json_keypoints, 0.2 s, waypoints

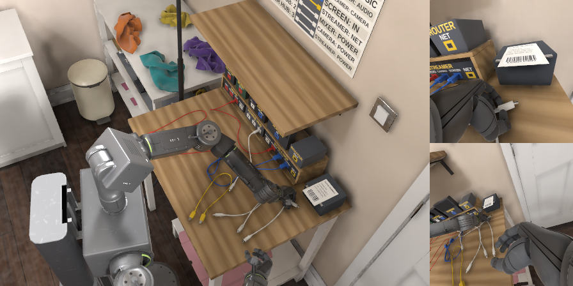R 429 -123 190, -22 86 -47, 91 1 -40, 18, tips 13 24 105, 20 55 105, 6 54 106, -8 34 55, -18 33 50. L 684 113 -2, 34 -31 -89, -68 -74 0, 2, tips 15 -28 89, 16 -47 90, 6 -37 59, -8 -33 53, -18 -33 48. Base. Camera 149 -596 1395, 17 60 -78, 97 -23 4
{"right": {"points": [454.4, -226.1, 246.1, 411.3, -123.4, 197.5, 445.9, -123.1, 182.3], "thumb": [12.8, 24.1, 104.6], "index": [20.1, 54.8, 105.3], "middle": [5.7, 54.1, 105.5], "ring": [-8.5, 34.0, 55.1], "little": [-18.2, 33.1, 49.7]}, "left": {"points": [642.8, 150.5, 104.3, 676.9, 105.1, -2.0, 691.5, 121.0, -1.9], "thumb": [14.7, -27.9, 88.9], "index": [16.4, -47.2, 90.3], "middle": [5.7, -37.0, 59.3], "ring": [-7.9, -33.4, 52.5], "little": [-17.5, -32.8, 47.9]}, "base": [0.0, 0.0, 0.000]}

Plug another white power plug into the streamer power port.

{"right": {"points": [454.3, -225.1, 246.4, 410.9, -122.5, 197.8, 446.1, -122.2, 182.3], "thumb": [12.7, 24.0, 104.7], "middle": [5.6, 54.2, 105.5], "ring": [-8.5, 33.9, 55.1], "little": [-17.5, 33.1, 48.8]}, "left": {"points": [642.6, 150.0, 104.0, 677.1, 105.4, -2.4, 691.0, 120.6, -2.3], "thumb": [16.2, -38.9, 85.5], "index": [17.4, -37.1, 85.4], "middle": [5.7, -37.1, 55.1], "ring": [-7.9, -33.6, 50.0], "little": [-17.3, -32.9, 45.0]}, "base": [-0.1, 0.0, 0.000]}
